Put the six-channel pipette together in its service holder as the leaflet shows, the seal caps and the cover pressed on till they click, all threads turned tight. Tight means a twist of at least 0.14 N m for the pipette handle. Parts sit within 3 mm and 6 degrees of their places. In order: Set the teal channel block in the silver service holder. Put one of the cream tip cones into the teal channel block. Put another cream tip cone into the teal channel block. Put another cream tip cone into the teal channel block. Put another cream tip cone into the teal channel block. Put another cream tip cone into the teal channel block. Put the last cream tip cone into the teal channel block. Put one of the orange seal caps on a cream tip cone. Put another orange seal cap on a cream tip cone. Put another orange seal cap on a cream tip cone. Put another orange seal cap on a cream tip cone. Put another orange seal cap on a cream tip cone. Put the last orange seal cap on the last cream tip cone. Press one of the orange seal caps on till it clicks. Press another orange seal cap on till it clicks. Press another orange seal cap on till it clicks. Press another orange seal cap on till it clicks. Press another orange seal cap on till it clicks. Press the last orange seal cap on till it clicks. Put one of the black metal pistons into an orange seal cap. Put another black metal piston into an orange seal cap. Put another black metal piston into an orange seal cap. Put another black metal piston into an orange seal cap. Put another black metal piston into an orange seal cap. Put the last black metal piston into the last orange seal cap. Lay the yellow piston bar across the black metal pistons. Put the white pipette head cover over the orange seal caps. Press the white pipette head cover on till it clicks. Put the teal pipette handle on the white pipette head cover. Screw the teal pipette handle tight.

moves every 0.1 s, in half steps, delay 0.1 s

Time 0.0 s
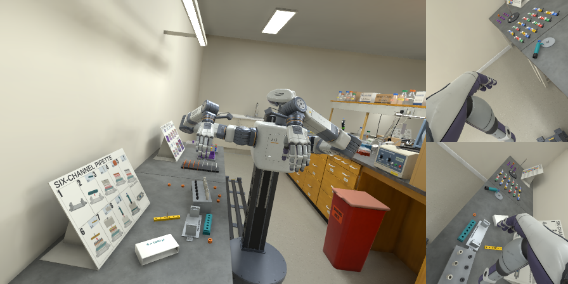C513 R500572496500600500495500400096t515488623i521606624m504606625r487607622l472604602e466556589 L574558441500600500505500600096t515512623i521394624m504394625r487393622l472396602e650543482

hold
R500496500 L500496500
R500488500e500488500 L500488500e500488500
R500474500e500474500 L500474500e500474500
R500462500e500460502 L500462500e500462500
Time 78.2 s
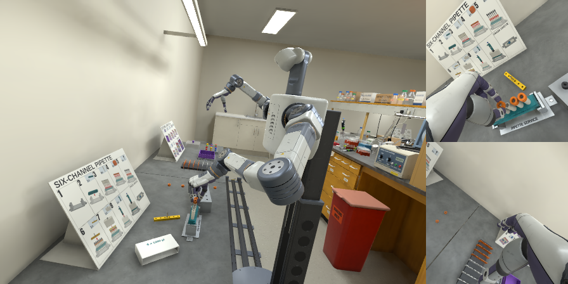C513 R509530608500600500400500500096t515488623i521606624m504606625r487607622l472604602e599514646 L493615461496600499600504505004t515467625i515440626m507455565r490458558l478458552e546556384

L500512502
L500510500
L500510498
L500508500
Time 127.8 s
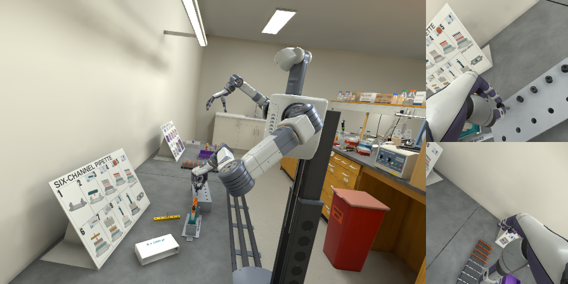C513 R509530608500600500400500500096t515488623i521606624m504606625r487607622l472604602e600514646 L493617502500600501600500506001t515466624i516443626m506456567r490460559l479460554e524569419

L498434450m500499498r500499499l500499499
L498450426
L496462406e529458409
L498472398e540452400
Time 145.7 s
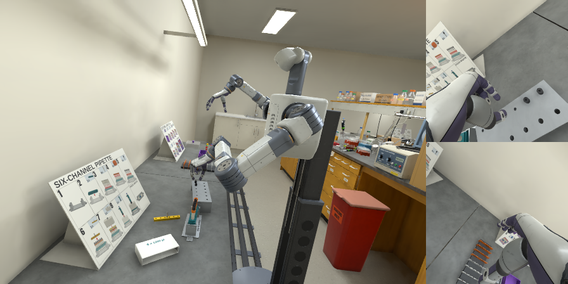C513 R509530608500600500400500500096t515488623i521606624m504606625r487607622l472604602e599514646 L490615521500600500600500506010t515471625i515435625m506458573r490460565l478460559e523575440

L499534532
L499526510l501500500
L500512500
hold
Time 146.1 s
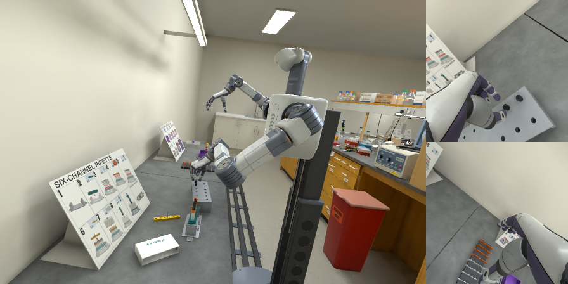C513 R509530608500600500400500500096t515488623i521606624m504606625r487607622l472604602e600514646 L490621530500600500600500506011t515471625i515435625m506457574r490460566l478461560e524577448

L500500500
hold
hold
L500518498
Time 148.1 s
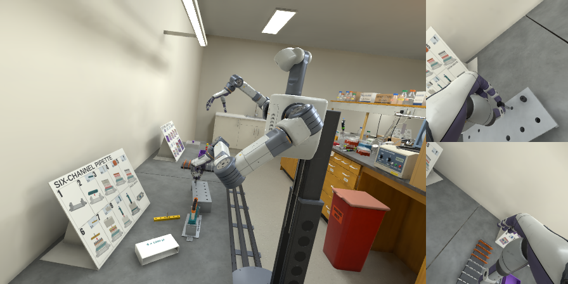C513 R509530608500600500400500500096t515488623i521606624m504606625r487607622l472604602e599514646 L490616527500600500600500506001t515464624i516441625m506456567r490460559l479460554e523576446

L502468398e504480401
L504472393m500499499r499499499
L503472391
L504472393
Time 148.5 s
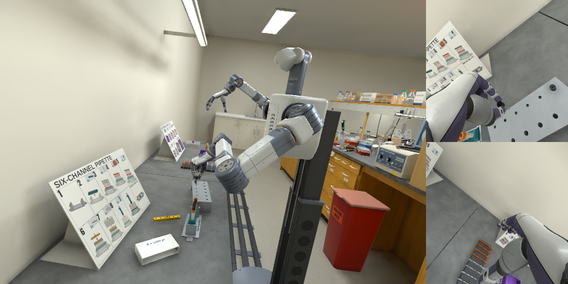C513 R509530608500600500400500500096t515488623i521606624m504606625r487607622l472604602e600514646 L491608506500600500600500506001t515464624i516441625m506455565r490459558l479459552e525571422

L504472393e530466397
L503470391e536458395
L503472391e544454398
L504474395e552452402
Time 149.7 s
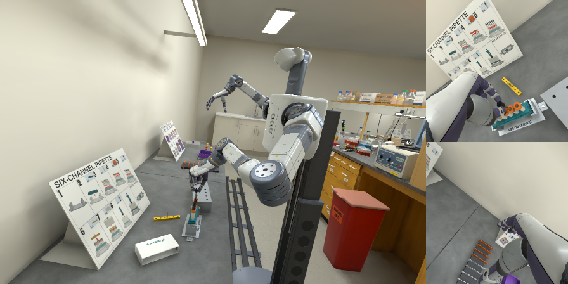C513 R509530608500600500400500500096t515488623i521606624m504606625r487607622l472604602e600514646 L493606466500600500600500506001t515464624i516441625m506455564r490458558l479459552e543559388

hold
L502508498502500502500
L504516498
L504528500502500502500
L500534500
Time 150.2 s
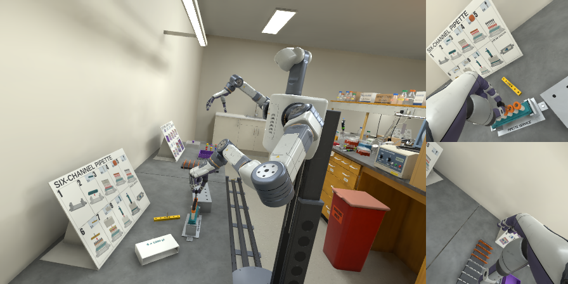C513 R509530608500600500400500500096t515488623i521606624m504606625r487607622l472604602e600514646 L493607466499600501600501506001t515464624i516441625m506455564r490458558l479459552e545559387

L500538500
L500534500
L500520502
L500508500
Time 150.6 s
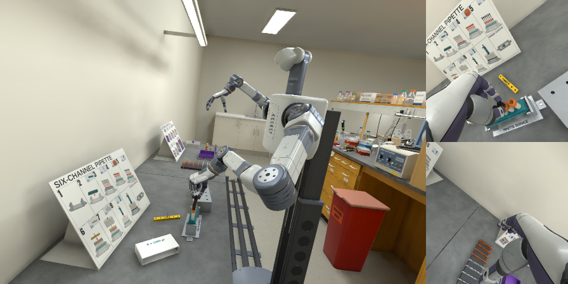C513 R509530608500600500400500500096t515488623i521606624m504606625r487607622l472604602e600514646 L493614466499600501600501506001t515464624i516441625m506455564r490458558l479459552e547562388

hold
hold
L500498500t501494498i501506498
L500494500t500498499i500503499
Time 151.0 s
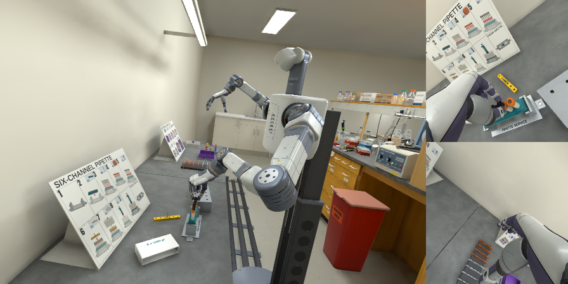C513 R509530608500600500400500500096t515488623i521606624m504606625r487607622l472604602e600514646 L493615466499600501600501506001t515464624i516441625m506455564r490458558l479459552e547562388

L500476500t500501500i500499500
L500460502t500502500i500497500e486482497
L499458516t500504500i500495500
L499468536
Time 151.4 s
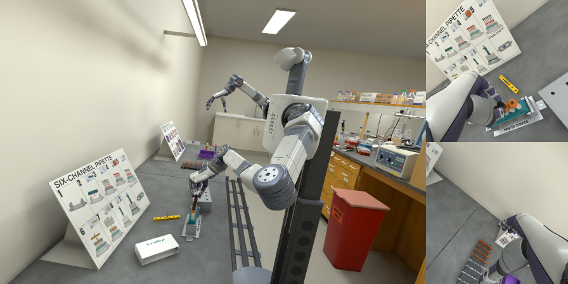C513 R509530608500600500400500500096t515488623i521606624m504606625r487607622l472604602e600514646 L493611466498600501600501506004t515466624i516439625m506455564r490458558l479459552e546561387

L495486567t500504500i499498500m500501503r500500502l500501502
L493500591m500501505r500502503
L494512605m500499504r500501506l500501505e442544597
L496514607498500498500m500499504e446538601
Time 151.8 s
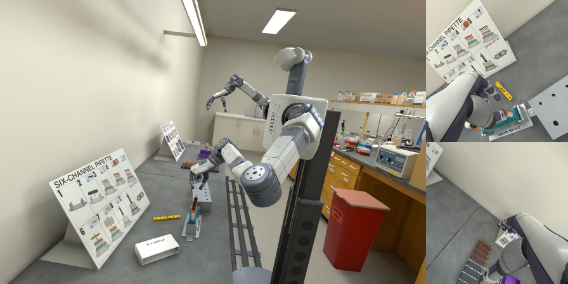C513 R509530608500600500400500500096t515488623i521606624m504606625r487607622l472604602e600514646 L492607478499600501600501506009t515470624i515436625m506456567r490459559l478460554e537565397

L496514607m500499503r500500504l501501504e454534604
L494514607l501500502e462530605
L494514607m500500502r500500502e468524605
L494514607l500500501e474518604
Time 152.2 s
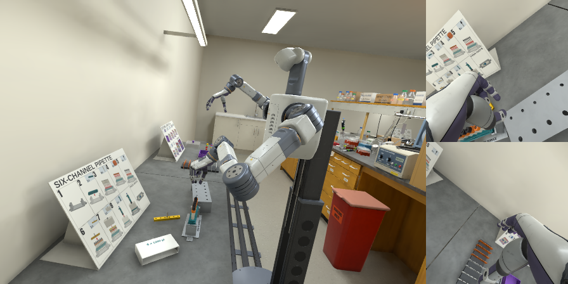C513 R509530608500600500400500500096t515488623i521606624m504606625r487607622l472604602e599514646 L491610499500600500600500506010t515471624i515436625m506455571r490460565l479461559e528572418

L496514607e480514606
L496516607m500501501e486510605
L496516607500500500500e490506605
L494516603m500501501e496502601
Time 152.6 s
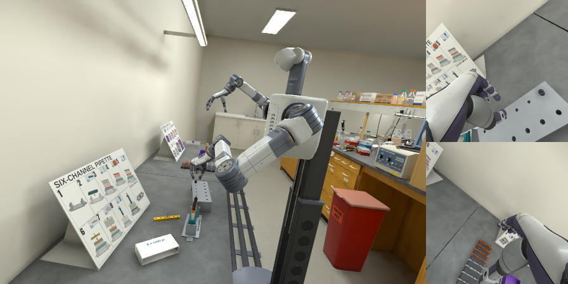C513 R509530608500600500400500500096t515488623i521606624m504606625r487607622l472604602e599514646 L490613521500600500600500506010t515471624i515436625m507456573r490460566l478461560e523575440

L497526583m500500501e502502580
L496534556e500496552
L498534528e494492525
L499524508e493490507
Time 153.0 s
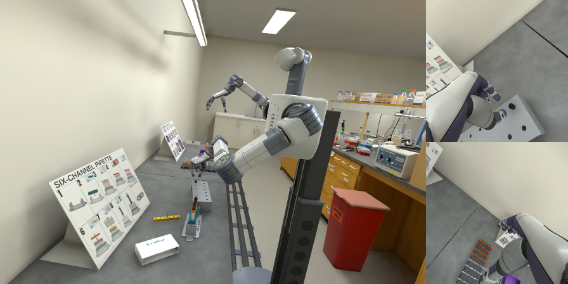C513 R509530608500600500400500500096t515488623i521606624m504606625r487607622l472604602e599514646 L489619538500600499600500506010t515471624i515436625m507456574r490460566l478461560e522575456

Le496494498
L500504498
hold
hold
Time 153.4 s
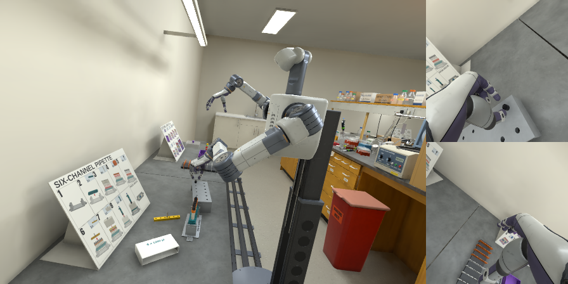C513 R509530608500600500400500500096t515488623i521606624m504606625r487607622l472604602e600514646 L489622539500600500600500506010t515471624i515436625m507456574r490460566l478461560e521574457

L502520500500500498500
L502536500t500495500i500504500
L502532500
L500514502i500504500
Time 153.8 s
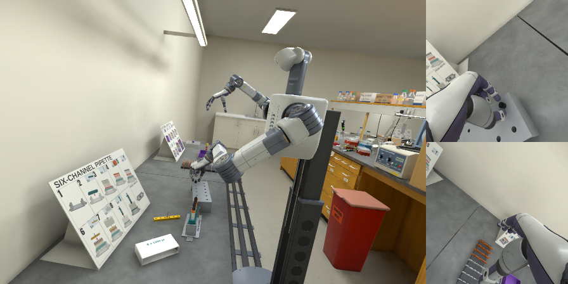C513 R509530608500600500400500500096t515488623i521606624m504606625r487607622l472604602e600514646 L489627539501600500600499506005t515467624i515438625m507456574r490460566l478461560e523576457

Lt500496500i500504500
L500502500t500496500i500504500
Lt500499500i500501500
Lt501496498i501506498m500500499r500500499l501500499
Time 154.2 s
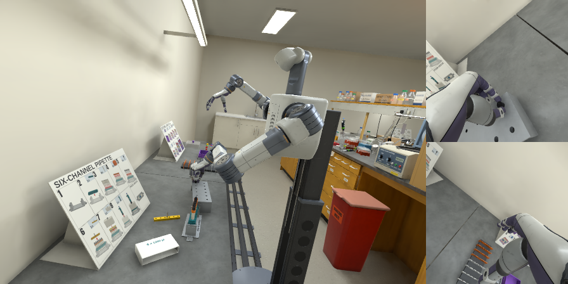C513 R509530608500600500400500500096t515488623i521606624m504606625r487607622l472604602e600514646 L489627539500600500600500506002t515465625i515440626m507456574r490460566l478461560e523576458

Lt501494497i501507497m500500497r500500497l501500497
Lt500492498i501508498
Lt500495499i501505499m500500497r500500497l501500497
Lt500496499i501504499m500500497r500500497
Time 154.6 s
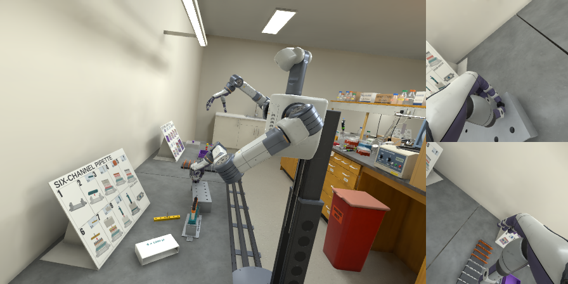C513 R509530608500600500400500500096t515488623i521606624m504606625r487607622l472604602e600514646 L489627539500600500600500506001t515465624i516441625m507456571r490460563l479461557e523576458

Lm500500497r500499498l500499498
L500484500t500495499i500505499r500499498
L500452500t501494499m500500498
L499432488t501495499r500499499l500499499e479478486
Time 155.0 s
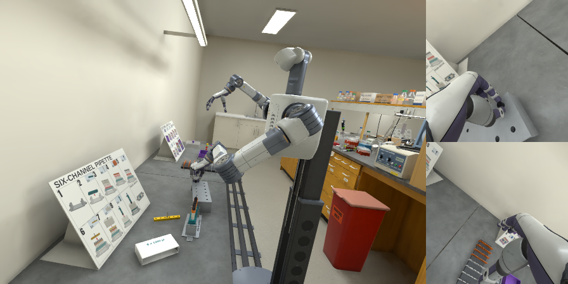C513 R509530608500600500400500500096t515488623i521606624m504606625r487607622l472604602e600514646 L489625539501600500600499506002t515465624i516441626m507456568r490459560l479460555e523576457

L501434468t500496499i501505498e477478466
L503450438e485486439
L503464407m500500501l500501501e495492410
L505474389e502492394
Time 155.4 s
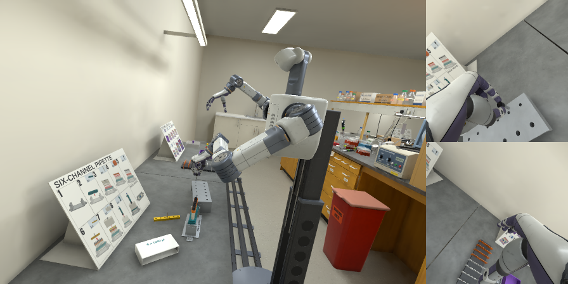C513 R509530608500600500400500500096t515488623i521606624m504606625r487607622l472604602e600514646 L490613531500600500600500506002t515465624i516441625m507456567r490459560l478459554e519572451

L505476383t500495499e509490387
L505476387t500494498i501506498m500500499l501500500e515484386
L505478387t500493498r500500499l501499499e521480388
L505476385t500492498i501507498m500500498l500499498e529474385
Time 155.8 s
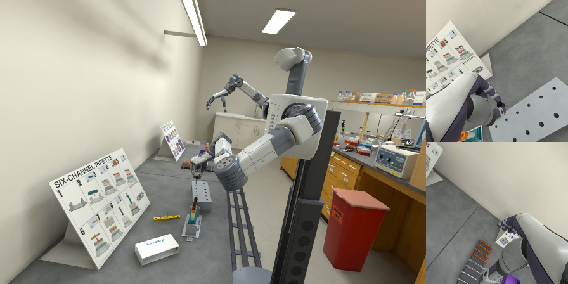C513 R509530608500600500400500500096t515488623i521606624m504606625r487607622l472604602e600514646 L491608508500600500600500506001t515465624i516441625m507456567r490458560l479460555e521570429

L505476385t501494498e535468387
L507476385i501506498e543462388
L505478389t500496499i500505499l501500500e550458392
L504490403m500500501r500500501l501500501
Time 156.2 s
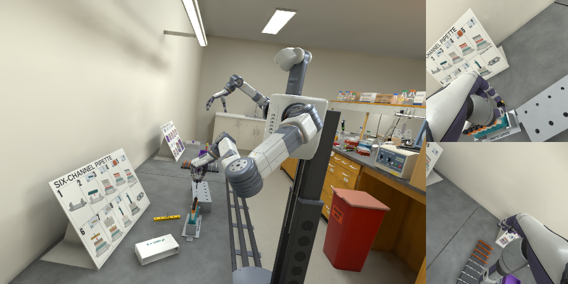C513 R509530608500600500400500500096t515488623i521606624m504606625r487607622l472604602e600514646 L492603484500600500600500506001t516465624i516441625m507456566r490459559l478459553e528564406

L504508425
L502520456m500500502
L501520482
L500514496
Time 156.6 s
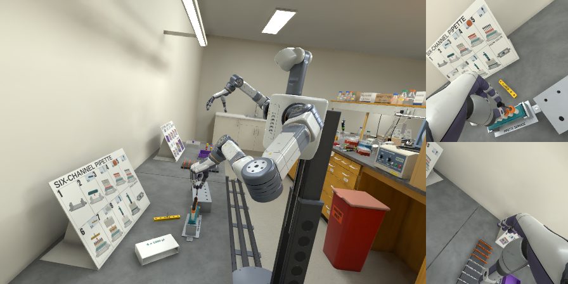C513 R509530608500600500400500500096t515488623i521606624m504606625r487607622l472604602e600514646 L493604471501600500600499506002t515465624i516441626m507456568r490458560l479459554e538558391

hold
hold
hold
L500508500502500502500
L500516500502500504500
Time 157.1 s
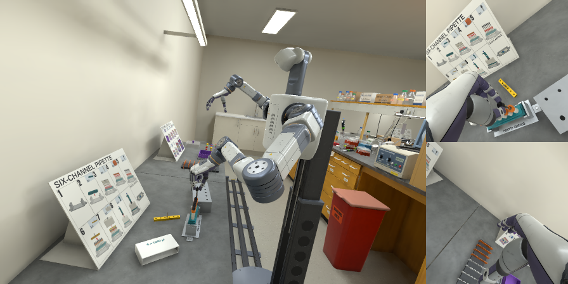C513 R509530608500600500400500500096t515488623i521606624m504606625r487607622l472604602e600514646 L493606471501600500600499506002t515465624i516441626m507456568r490458560l479459554e539559391

L500528500
L498536500
L500538500
L500534500
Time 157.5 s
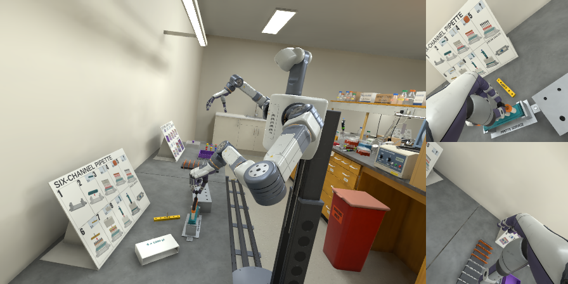C513 R509530608500600500400500500096t515488623i521606624m504606625r487607622l472604602e600514646 L493611471499600501600501506002t515465624i516441626m507456568r490458560l479459554e541561391

L500520500
hold
hold
Lt500496499i500503499l500500501
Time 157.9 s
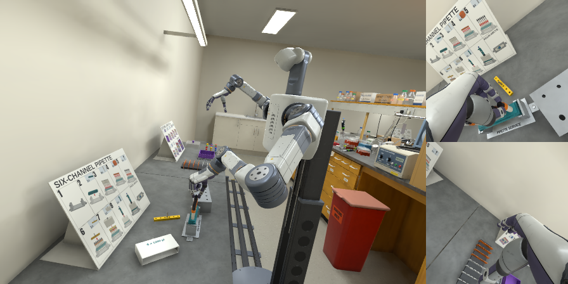C513 R509530608500600500400500500096t515488623i521606624m504606625r487607622l472604602e600514646 L493615471499600501600501506002t515465624i516441626m507456568r490458560l479459554e542562391

L500494500t500499500i500501500l500500501
L500466500t500501500i500499500l500500499e490482495
L498440500500502500500l500500499
L488442497502514498500t500503500i500497500
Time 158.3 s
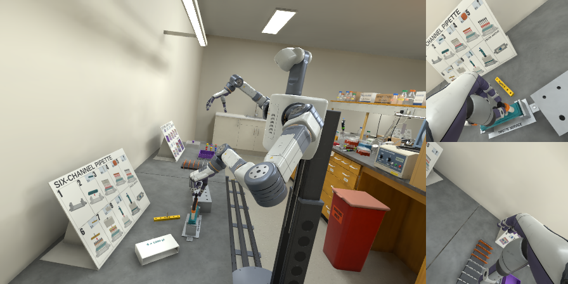C513 R509530608500600500400500500096t515488623i521606624m504606625r487607622l472604602e600514646 L493611471499600501600501506003t515466625i516440626m507456568r490459560l478459554e541561391

L478462496506528496500t500505500i499495500
L461490491509546493500t500507500i499493500m500500502r500500502l500500502
L451514490513558491500l500500503
L443530489515566489500m499500502
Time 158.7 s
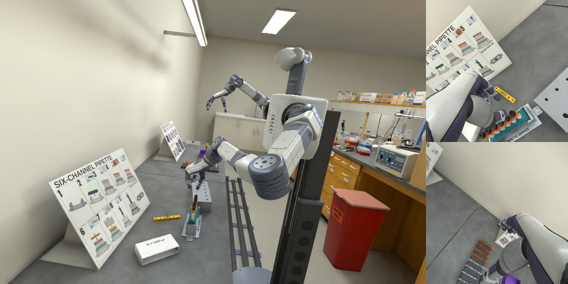C513 R509530608500600500400500500096t515488623i521606624m504606625r487607622l472604602e600514646 L487606470505600506597497477013t515473625i515434626m507456570r490459561l478459555e542552385

L441538489515568491500m499500502r500500502
L443538491515564493500m500500502l500500502e474468504
L447536492513558493500m500500502r500500502e461476517
L447534492513556493500m500500502r500500502
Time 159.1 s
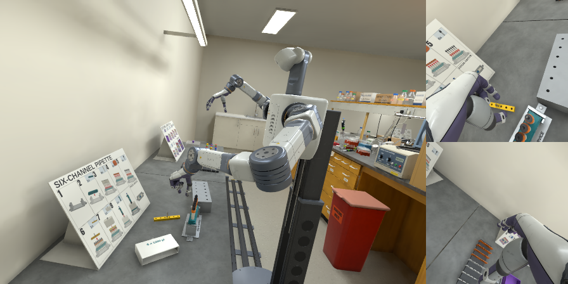C513 R509530608500600500400500500096t515488623i521606624m504606625r487607622l472604602e600514646 L477612468514598511580495441015t515474625i515432626m506456572r490459563l478459558e540547384

L449536492511556493500l500501501
L451538494511556493500r500501502l501502501
L455552494511554493500m500501501l501501501
L459564495511548493500
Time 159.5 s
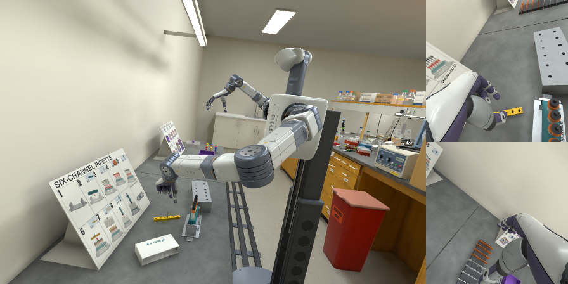C513 R509530608500600500400500500096t515488623i521606624m504606625r487607622l472604602e599514646 L467620467524597511552497415015t515474625i515432626m506456573r490459566l478461559e531549392

L476560498508532495500m500500501
L490546501
L500526498
hold
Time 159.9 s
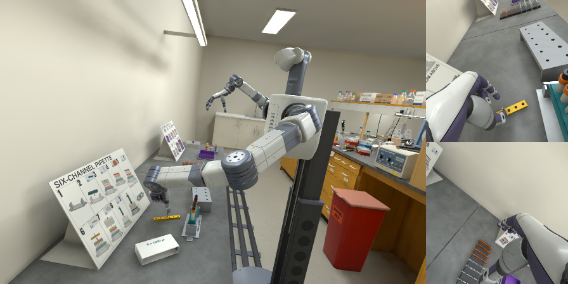C513 R508530608500600500400500500096t515488623i521606624m504606625r487607622l472604602e599514646 L463631466529595511535500406015t515474625i515432626m506456574r490460566l479461559e524558405

hold
hold
hold
L500520500
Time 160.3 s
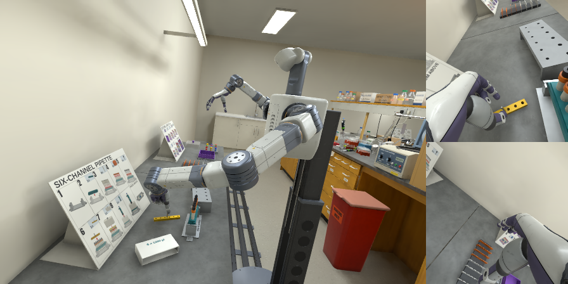C513 R509530608500600500400500500096t515488623i521606624m504606625r487607622l472604602e599514646 L463631466528595511535500406015t515474625i515432626m506456574r490460566l479461559e525558406

L502542500500500502500
L502552500
L500546500t500494500i501507500
L500532502
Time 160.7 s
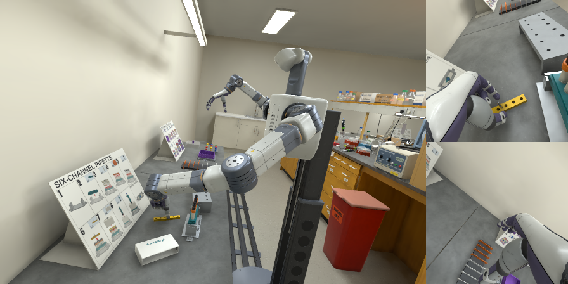C513 R509530608500600500400500500096t515488623i521606624m504606625r487607622l472604602e599514646 L463640466527596511535500406013t515473625i515434626m506456574r490460566l479461559e525563410

L500518500t500494500i501508500
Lt500495500i500507500
L502504500t499494499i500507499
Lt500495498i501506498
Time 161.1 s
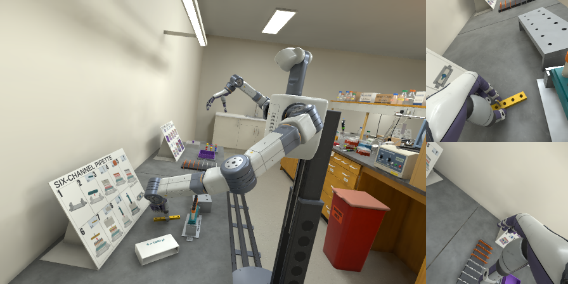C513 R509530608500600500400500500096t515488623i521606624m504606625r487607622l472604602e599514646 L463641466527596511535500406005t516469625i515441627m506456574r490460566l479461559e525564411

Lt501488496i502511496m500500497r500500498l500500498
Lt501482494i503516493r500500497
Lt501480493i503517493m500500497l501500497
Lt501481494m500500497r500500497
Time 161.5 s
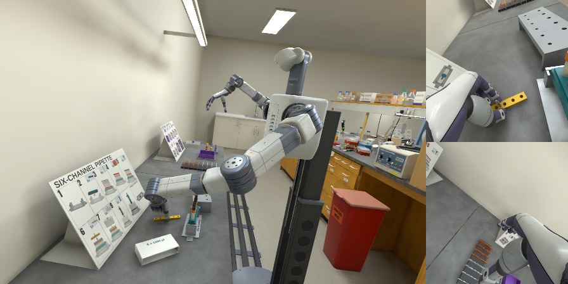C513 R509530608500600500400500500096t515488623i521606624m504606625r487607622l472604602e599514646 L463642466527596511535500406004t516469625i516443625m506456572r490460564l479461558e525564411

L500488500500500500500m500500497r500500497l501499498e497488490
L500462502m500500497l500500498e498474476
L498430500t501484495i502514495m500500497r500500497l500500498
L502408500t501489497i501509497m500500497l500500498
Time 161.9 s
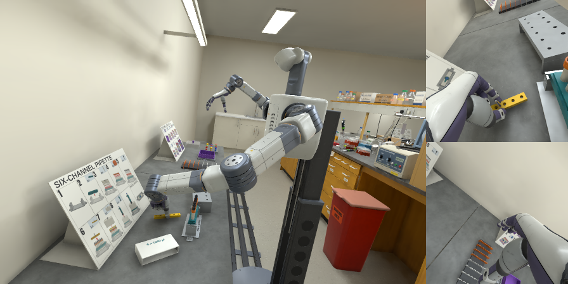C513 R509530608500600500400500500096t515488623i521606624m504606625r487607622l472604602e599514646 L463635466527596510535500406004t515468624i516443625m507456568r491460560l479460554e525559407

L506398498500494500500t501490498i501507498m500500497r499500497l500499498
L514398495500486500500m500500497r499499498l500499498
L527412490500470500500t501489497i501509497e536448427
L543424485500450500500t501491497m500499498r500499499l500499499
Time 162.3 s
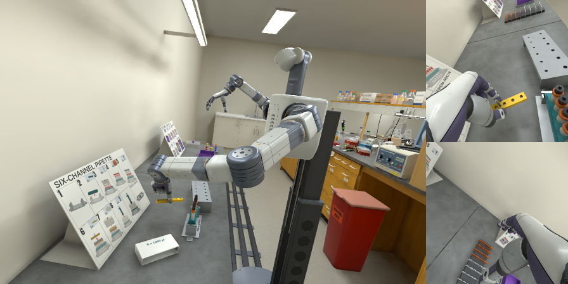C513 R509530608500600500400500500096t515488623i521606624m504606625r487607622l472604602e599514646 L465617466526596512542500409004t515468625i516442626m507456565r490459558l479459552e527553399

L557442481500438498500r500498499
L563458483502434498500t501489497i502511496
L561472487502434500500t501486496i502513495
L561478487502434500500t502484495i503514495r500499499e576492452
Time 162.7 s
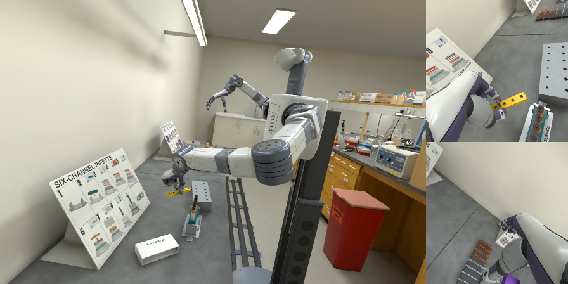C513 R509530608500600500400500500096t515488623i521606624m504606625r487607622l472604602e600514646 L476606462519596521575500434005t515468624i516442626m507455563r490457557l478458551e540542382

L559484487502434498500t502482494i503517494e576518466
L561488485502432498500t503481494
L555496486500436500500t502482494i502518493
L543510489500448500500
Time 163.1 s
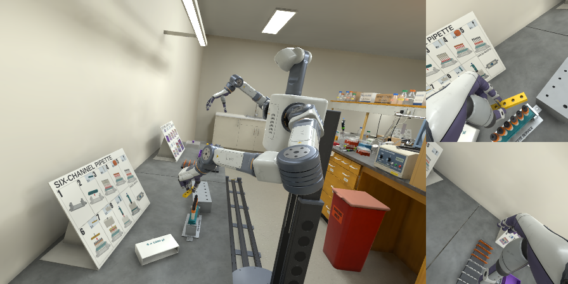C513 R509530608500600500400500500096t515488623i521606624m504606625r487607622l472604602e600514646 L488603460508596528597500474004t516467624i516442626m507455563r490457556l478458551e555542374

L527526492500464500500
L512532495500482500500t502484495i503516494l500500499
L504528500t502489497i502511496
L500516500t501492498i501509497
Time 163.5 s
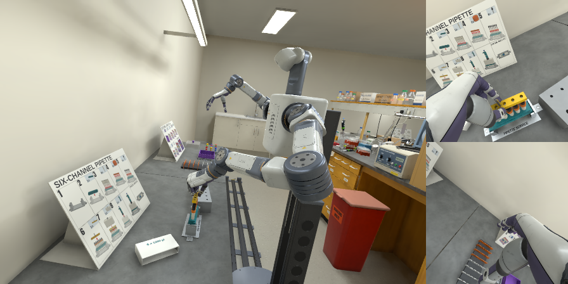C513 R509530608500600500400500500096t515488623i521606624m504606625r487607622l472604602e600514646 L492608458501596529600500496004t516467624i516442626m507455563r490457556l478458551e560546373

L500506500
Ll501500501
Lr500500501
hold
L498506500500498502500
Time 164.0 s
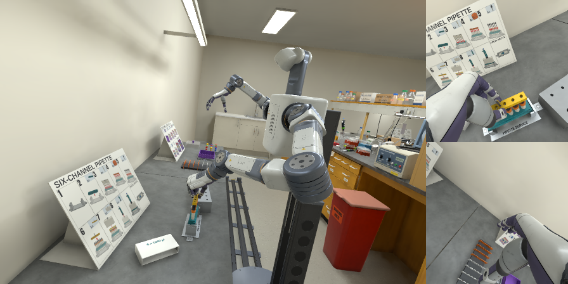C513 R509530608500600500400500500096t515488623i521606624m504606625r487607622l472604602e600514646 L493609459501596529600500496005t516468625i516442626m507455563r490457556l478458551e560547374

L498514500502498504500
L500516500
L500514498
L500508500
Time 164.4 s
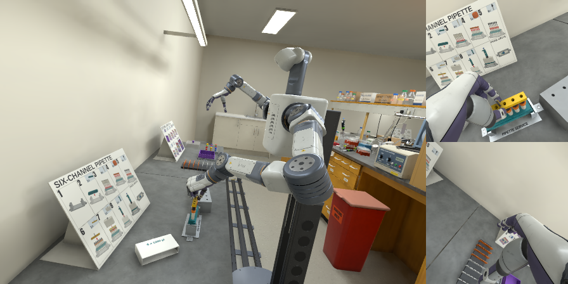C513 R509530608500600500400500500096t515488623i521606624m504606625r487607622l472604602e600514646 L492612458499595530600502497005t516468625i516442626m507455563r490457557l478458551e561548374

hold
hold
Lt501492498i501507498
L500498500t500497499i500503499
Lt500501500i500499500
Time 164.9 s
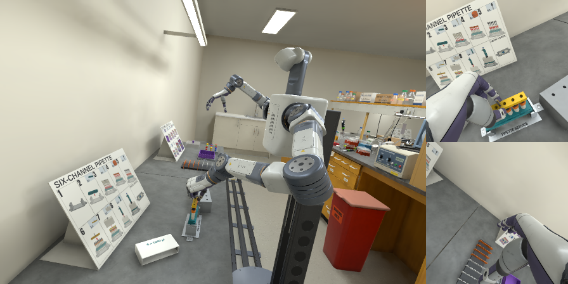C513 R509530608500600500400500500096t515488623i521606624m504606625r487607622l472604602e600514646 L492612459499595530600502496005t516468625i516442626m507455563r490457557l478458551e561548374

L498496500t500503500i500497500
L500482500t500505500i499496500
L500464500t500507500i499491500m500502503r500501502l500501501
L500446500t500503500i500493500m500501503r500502506l501503503
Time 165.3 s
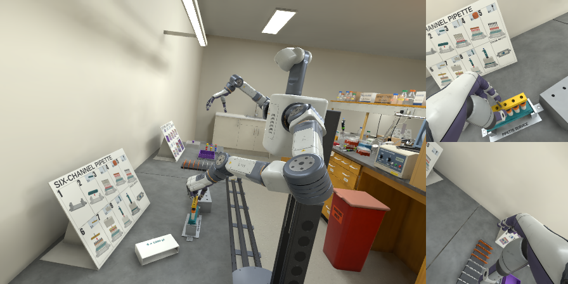C513 R509530608500600500400500500096t515488623i521606624m504606625r487607622l472604602e600514646 L492609458499595530600502496013t516474625i515436626m507455564r490457557l478459552e561547373

L498440498498498500500t500501500m500501507r500501504l500502505
L489448491492494499500t500501500i500498500m500500505r500499504l500500504
L478468482484488495500r500500502l500500503
L457500465469480490500m500500502r500500502
